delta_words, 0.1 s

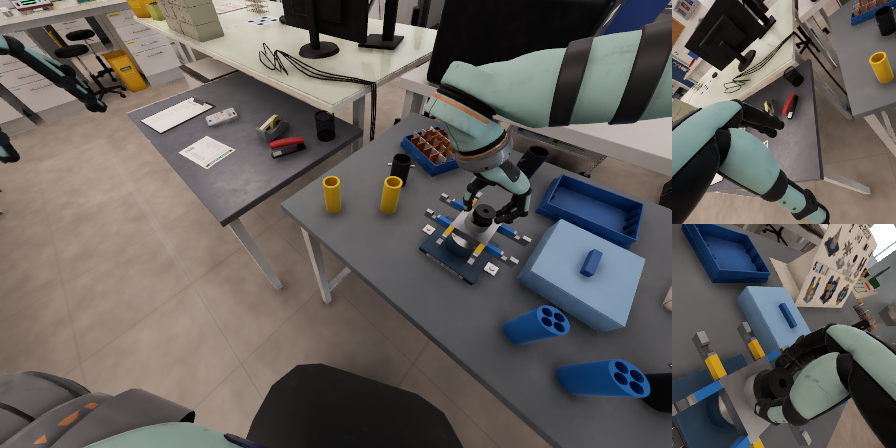R 242 314 251, 0 100 0, 92 0 -39, 37, tips 13 15 104, 18 65 105, 3 64 106. L -315 116 232, 0 100 0, -26 0 -96, 81, tips 13 10 103, 18 -89 104, 3 -90 105. Base. Camera 440, -4 80 59, 100 5 0

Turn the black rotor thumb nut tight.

R up 1 away 1 ccw 25 close 1t500500500i500499500m500499499 L right 0 tipaway 0 B500500500
